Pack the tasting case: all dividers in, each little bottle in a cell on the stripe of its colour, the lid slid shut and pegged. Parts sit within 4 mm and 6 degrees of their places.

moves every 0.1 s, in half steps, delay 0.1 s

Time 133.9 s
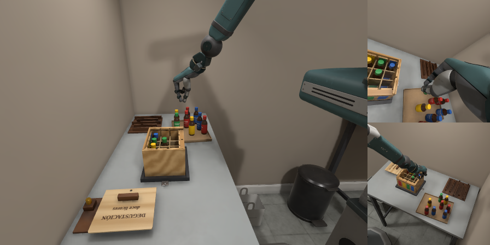C525 R494556430500600500414500552000t515539624i516555626m506543574e570436389

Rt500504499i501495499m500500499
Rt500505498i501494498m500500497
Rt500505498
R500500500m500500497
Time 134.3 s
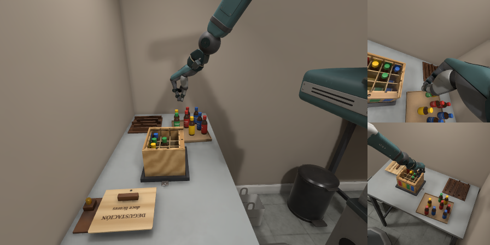C525 R492553425500600500413500549000t515541624i517552626m506544572e570435386

R507510512500502500500t500503499i500498499m500500499
R518526533500506500500t500494500i499506500m500500501
R527544552500512500500t500487500i498517501m500500503
R534556566500514500500t500486500i498515500m500500503
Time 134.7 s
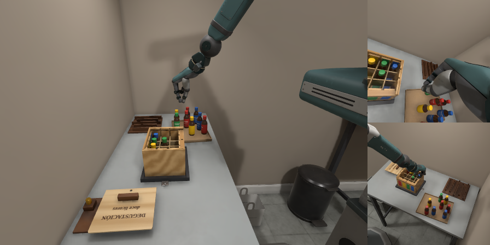C525 R494557429501600500414501551000t515538624i516555625m506543572e569436388

R537562574500516500500i499510500
R541564577500516502500
R539562577502516502500
R538560572502514500500
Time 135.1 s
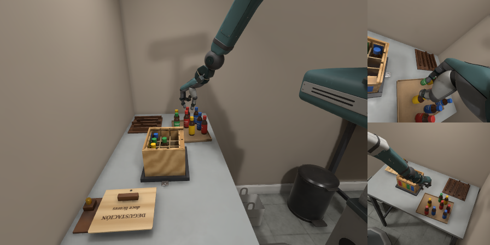C525 R502570444500600500421500561014t515526624i515567626m506544574e568445397

R530546558500512500500
R523532542500508500500
R514518525502504500500
R507508512
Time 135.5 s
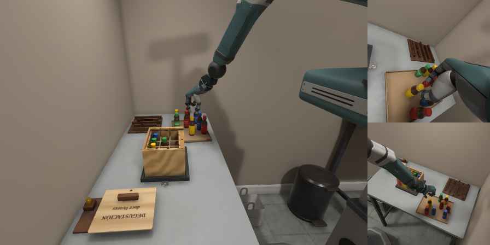C525 R507579455500600499425501567014t515526624i515567626m506544574e568453405

R504502506
hold
hold
hold
hold
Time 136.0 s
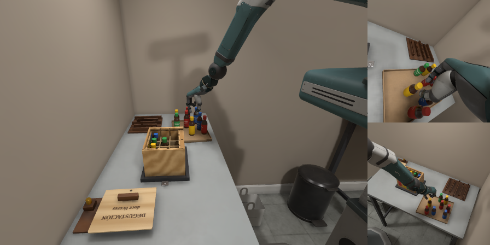C525 R508580456500600500426500567014t515526624i515567626m506544574e568454406

R492516500
R486532501
R488534501
R494524500t500505500i500493500
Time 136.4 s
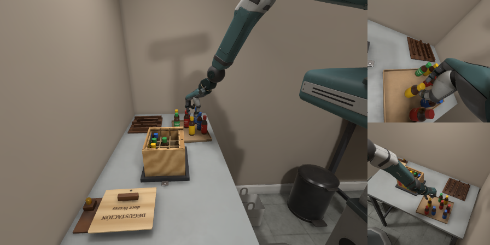C525 R506584456500600500425500567014t515526624i515567626m506544574e567458407

R500514498
R502510498t500505500i501493499
R500506500500500500500t500504500i501493499
Rt500501500i500496499
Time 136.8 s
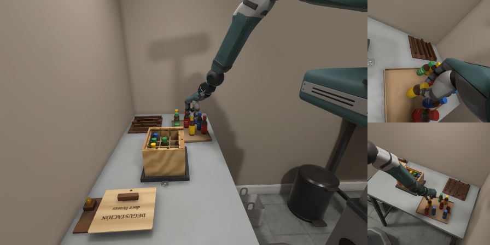C525 R506587456500600500425500567007t515530624i515561626m506544574e566461408

Rt501503499i501495499m500500498
Rm500500497
R500498500m500500497
R500482500t500504499i500497499m500500497
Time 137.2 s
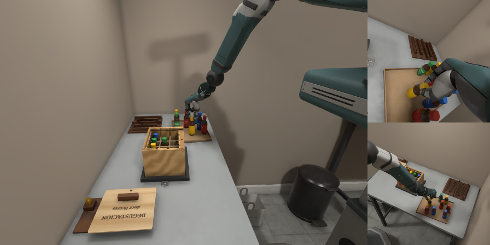C525 R506587456500600500425500567007t515530624i516560626m506544572e566461408

R500468498
R498474494500498500500
R495486486
R488476473500494500500
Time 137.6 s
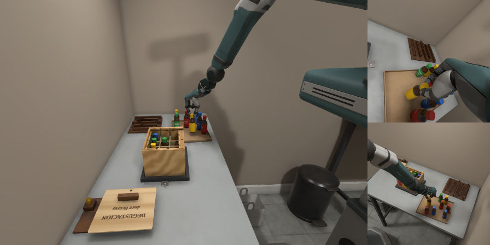C525 R505583456500600500425500566007t515530624i516560626m506544570e567458407

R481452457500492500500
R474428440500488500500
R469416426500486500500
R463412418500484500500
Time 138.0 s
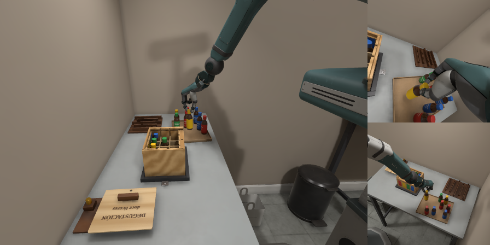C525 R502574447500600500421500562007t515530624i516560626m506544570e567450401

R460414409500482500500
R456422401500480500500
R454438397498480500500
R451462391498478498500
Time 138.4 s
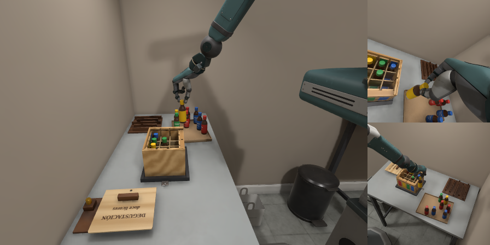C525 R492555426499600501413499549007t515530624i516560626m506544570e569436388

R449486387498476498500
R451502391500478500500
R456510399500480502500
R463510416500484502500
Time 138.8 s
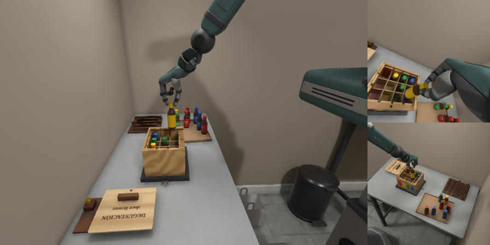C525 R484552407500600500407500536007t515530624i516560626m506544570e567434378

R472508434498488500500
R481504455498492500500
R490502473
R495500488500498500500
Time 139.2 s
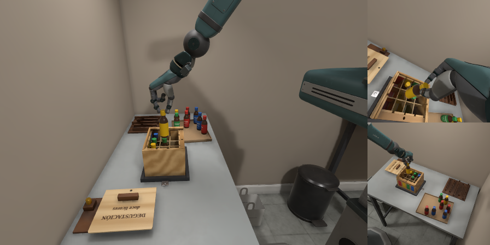C525 R477554392500600500404500527007t515530624i516560626m506544570e563436372

hold
hold
hold
R502498500
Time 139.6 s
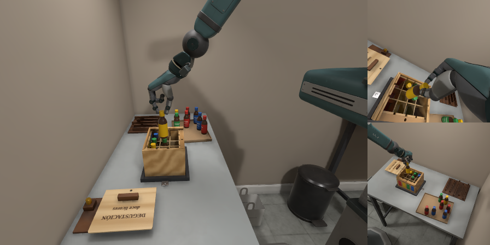C525 R477554391500600500404500526007t515530624i516560626m506544570e563436372

hold
hold
hold
R498500502
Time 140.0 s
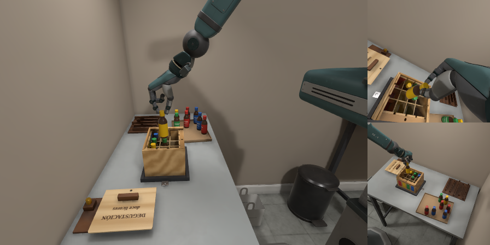C525 R477554391500600500404500526007t515530624i516560626m506544570e563436372

R496504502
R496516502
R498528502
R500542500
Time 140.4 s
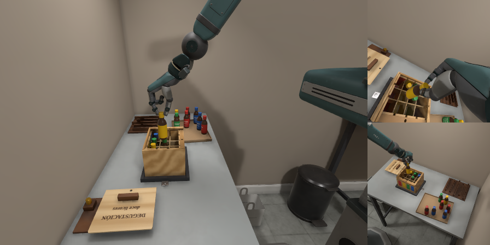C525 R476556392500600500404500526007t515530624i516560626m506544570e562437372

R502550500
R502554500
R502552500
R502552498
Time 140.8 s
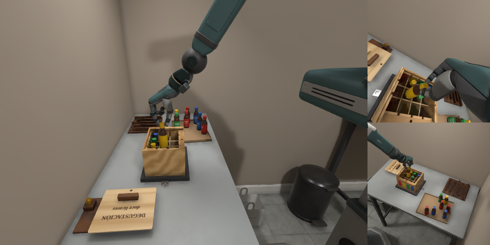C525 R476567392500600500404500526007t515530624i516560626m506544570e557443373

R504556498
R502562498
R502562500
R500548500
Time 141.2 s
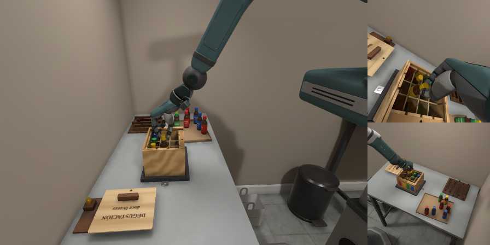C525 R476579391500600500404500526007t515530624i516560626m506544570e553452375

R502530500t500503499i500498499m500500499
R500514500t500501500i500499500
R500508500t500499500i500501500m500500501
R500506500t500497500i500503500m500500501
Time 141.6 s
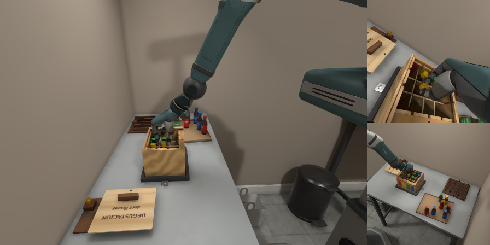C525 R476585392500600500404500526008t515529624i515561626m506544569e550458375

R502502500t500496500i500503500
hold
Rt500499500i499504500
R500496500t500502500m500500502
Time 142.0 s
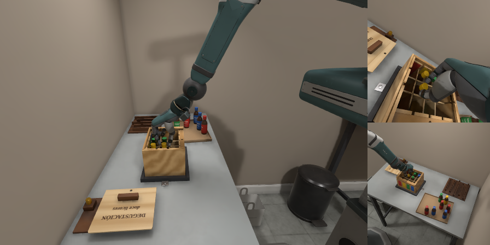C525 R477586392500600500404500526013t515526624i516563626m506544570e550458375

R500476500t500502500i500502500
R502456504t500499500i500502500m500500503
R506458530500506500500t500499500
R510474563500512500500
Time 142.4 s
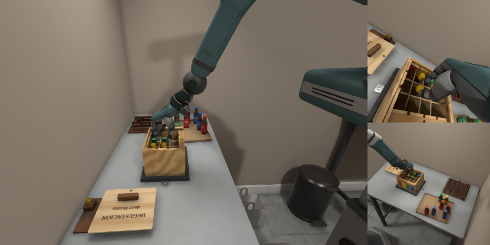C525 R477580392500600500404500527013t515527624i515566626m507544573e551454375

R512484595500518500500m500500501
R517484615500520500500
R518484623500522500500
R520490625500522500500
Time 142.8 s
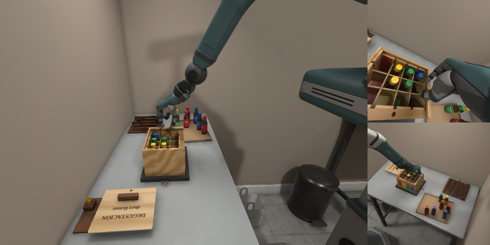C525 R479576413500600500408500539014t515526624i515567626m507544574e555452383

R520496627500522500500
R520500629502520500500
R520504629502520500500
R520508627502520500500
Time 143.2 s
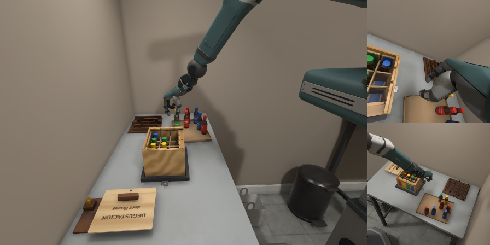C525 R483576439500600500415500553014t515526624i515567626m507544574e559456395

R520514623500518500500
R519518615502516500500
R514516591502512500500
R512510563502508502500
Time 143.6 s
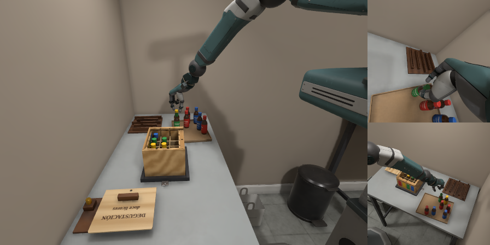C525 R487579464500600500423500563014t515526624i515567626m507544574e562466406

R508504535502506502500
R505502516
R502502506500500500500
hold
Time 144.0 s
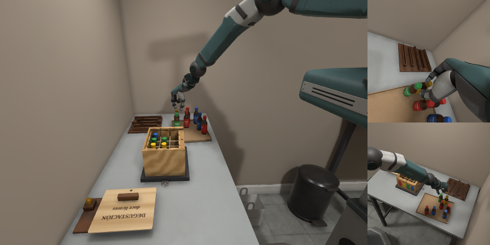C525 R488580470500600500425500566014t515526624i515567626m507544574e563471409

R500498500
hold
hold
hold
R492516498
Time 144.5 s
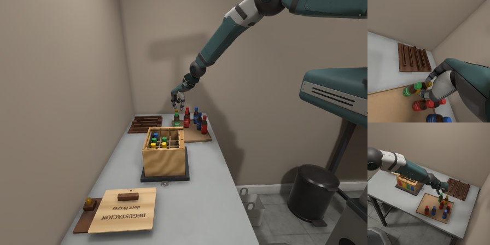C525 R488580470500600500425500566014t515526624i515567626m507544574e563471409

R484530497500498500500
R486532497
R494524500t500505500i500494500
R500516500
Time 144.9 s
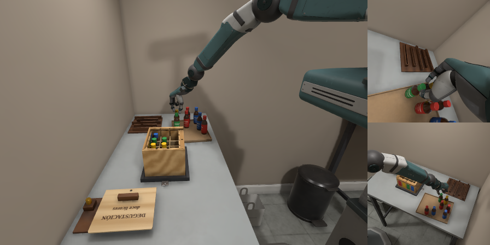C525 R485584470500600500424500565014t515526624i515567626m507544574e562476409

R502510500t500505500i500494500
R500506500t500504500i501493500
Rt500501499i500497499
Rt501504499i501495498m500500498
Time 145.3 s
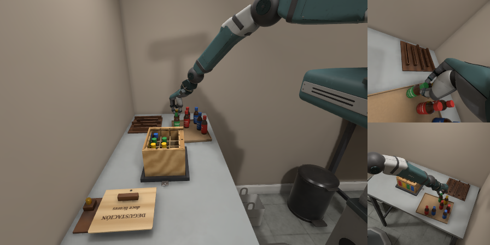C525 R485587470500600500424500565007t515531625i515561626m507544574e561478410

Ri501496498m500500497
R500498500t501506499i501495499m500500497
R502482500t500506499m500500497
R502468498
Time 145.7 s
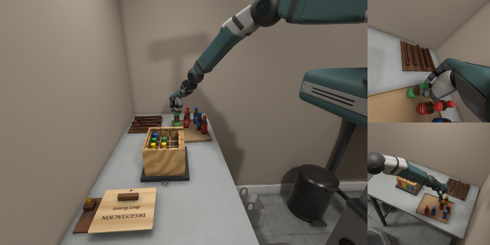C525 R485587470500600500424500565007t515531624i516561626m507544571e561478410

R500474494
R499484484500498500500
R500478470500496500500
R501456456500494500500
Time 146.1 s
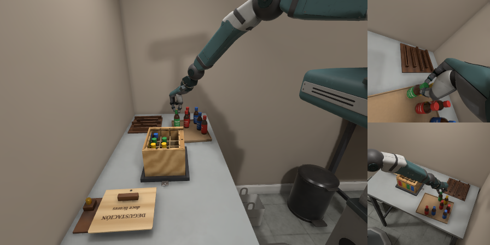C525 R485582468500600500424500565006t515531625i516561626m507544570e562474409

R502434436500492500500
R501420422500490500500
R499416412500488498500
R500418404498486498500
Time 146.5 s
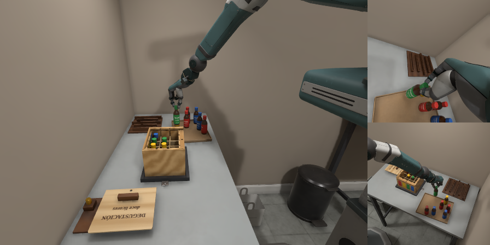C525 R486570456499600501420499560006t515531625i516561626m507544570e563458402

R500428396498486498500
R501440390498484500500
R499460386498484500500
R499480382498482500500
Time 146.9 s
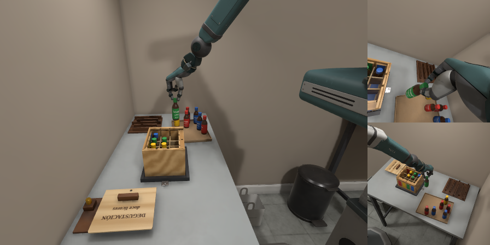C525 R486556438500600500415500553006t515531625i516561626m507544570e567441391

R499496386498482498500
R498502396500482498500
R499504414500484500500
R500504432500488500500
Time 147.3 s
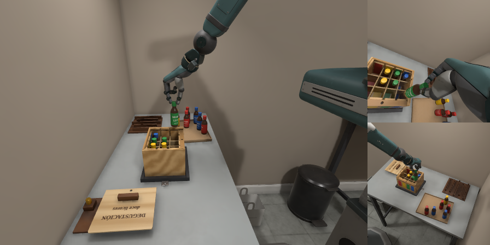C525 R486553412500600500408500540006t515531625i516561626m507544570e567434380

R499500454498494500500
R498500474498496500500
R499500488
hold
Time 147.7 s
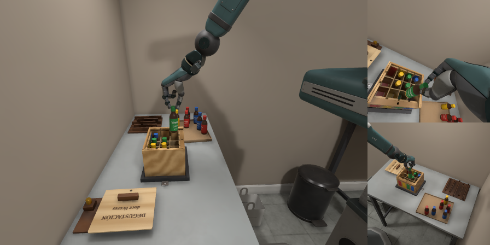C525 R486553402500600500406500535006t515531625i516561626m507544570e567433376

hold
hold
hold
hold
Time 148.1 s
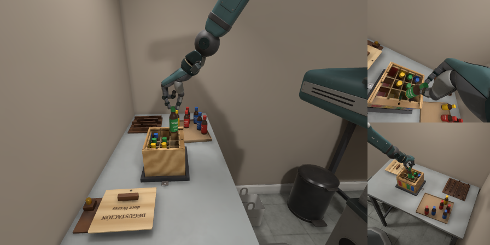C525 R486553402500600500406500534006t515531625i516561626m507544570e567433376

hold
R500516500
R498534502
R500546502
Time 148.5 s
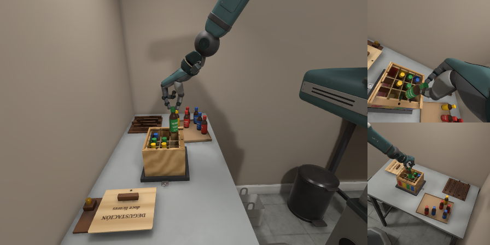C525 R486555401500600500406500534006t515531625i516561626m507544570e566434376

R502550502t501505499m500500499
R502552500
R502550500498502502500
R502536500492512505500
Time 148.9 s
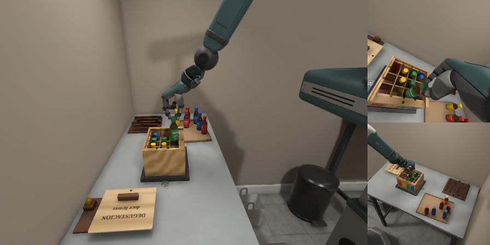C525 R486565402500600500406500534006t516531625i516561626m507544569e561440378

R502520502485524509500
R504514504477536513500
R506518506471546516500
R506522506469548522500
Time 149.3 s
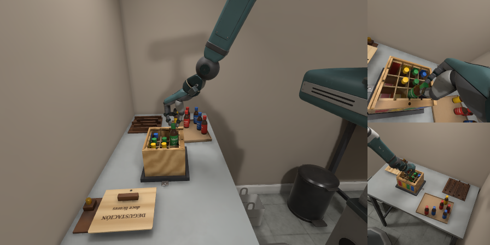C525 R486571402495600493411499545006t516531625i516561626m507544569e559444380

R508526506470546526500
R508528504472544530500
R508528502472542534500
R506532502474536534500
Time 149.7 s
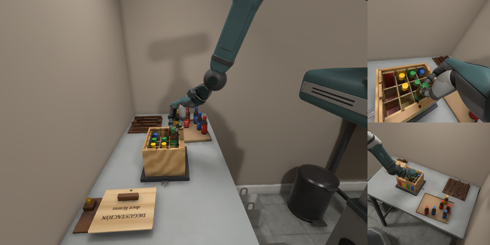C525 R486576402470592475435499576006t516531625i516561626m507544569e557449382

R506536502478530531500
R504532500487516519500
R502526500t500504499i500496499
R502518500t500501500i500499500
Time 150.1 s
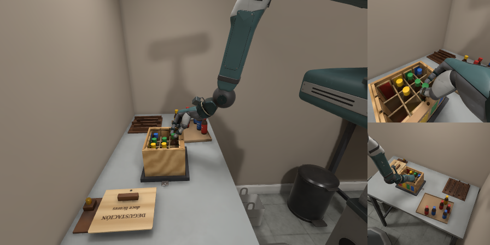C525 R486583402446579471452500588006t516531625i516561626m507544569e553458385

R502512502500500500500t500499500i500501500
Rt500497500i500503500
Rt501495500i500505500
hold
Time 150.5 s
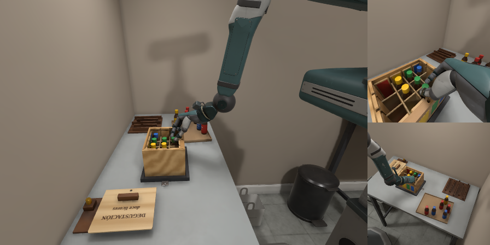C525 R486586402446579471453500588009t515529625i516562626m507544569e552461385

Rt500497500
R500500500t499500500i500502500m500500501
R500496500t500502500i500501500m500500502
R500478500t500502500
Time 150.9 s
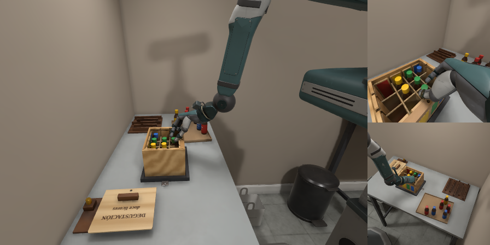C525 R486586402446579471453500588015t516526625i516567626m507544569e552461385

R504462504502500498500t500500499i500501499m500500502
R519462523506498492500m500500502
R533472550513496487500
R549480577521494479500m499500502
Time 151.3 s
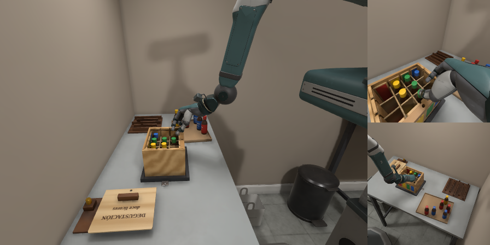C525 R489579406449582473452499588014t516526624i516567625m507544572e555455385

R562484596524492473500
R570488604524490471500m500500502
R571492609524490469500
R569500608522488469500
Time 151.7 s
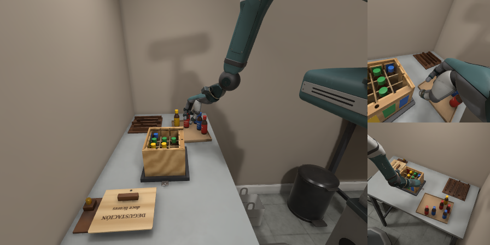C525 R502577426467593485446494584015t516526624i516568625m506544574e563448394

R569508608518488469500
R569512608516488469500
R568512604514486471500
R555510582511488477500
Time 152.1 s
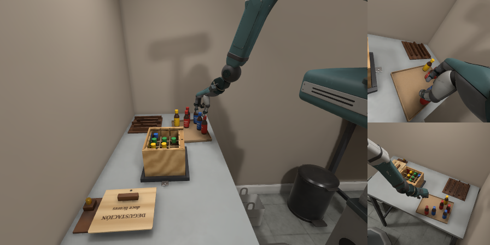C525 R515578446486599495438496579015t516526624i516568625m507544574e571448404

R539508556507492484500
R522504531505496490500
R511502515502498496500
hold
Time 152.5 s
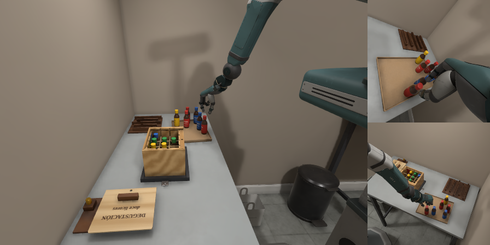C525 R524580459500600500433500574015t516526624i516568625m507544574e575450410

hold
hold
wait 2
R492516500500498500500
R484530501
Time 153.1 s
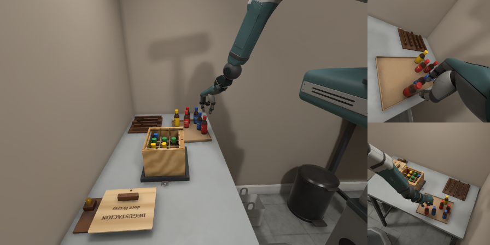C525 R525580459500600500433500574015t516526624i516568625m507544574e575450410

R486532499500498500500
R494524500t499503500i499496500
R498514500
R500510500t500503500i500496500
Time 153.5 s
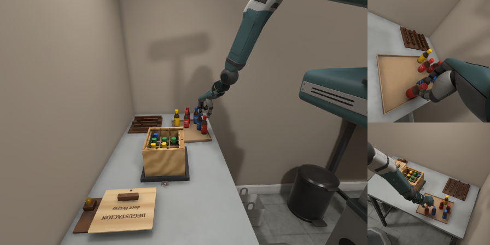C525 R522586459500600500432500573013t515527624i515566625m507544574e573455411

Rt500503500i500495500
Ri500495500
Rt500503500i501495500
Rt500499500i500499499
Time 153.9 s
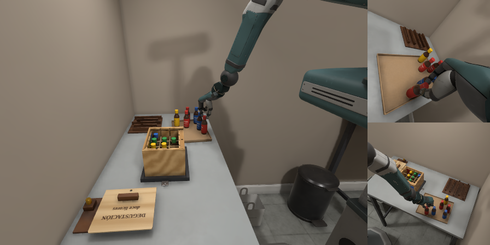C525 R522587459500600500432500573008t515530624i515561626m507544574e572456412

R500498500t500503500i500496499m500500498
R500482500t500503499m500500497
R500468498
R496474494500498500500t501505499i501496499m500500497
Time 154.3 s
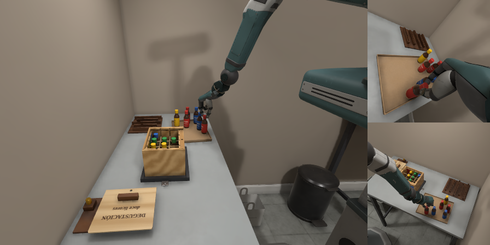C525 R522586459500600500432500573007t515530624i515560625m507544573e573455411

R491486487500496500500m500500497
R482480473500494500500
R473464458500490500500t500504499
R461444444500486500500
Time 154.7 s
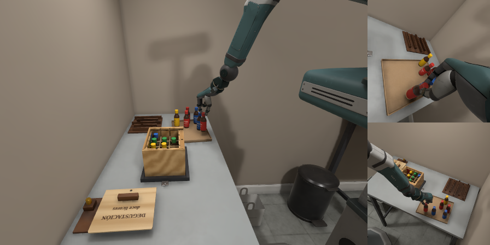C525 R519580455500600500429499571007t515530624i516560626m507544569e573451408

R452434431498484500500
R445428422498482500500
R441428416498480500500
R439428414500480500500
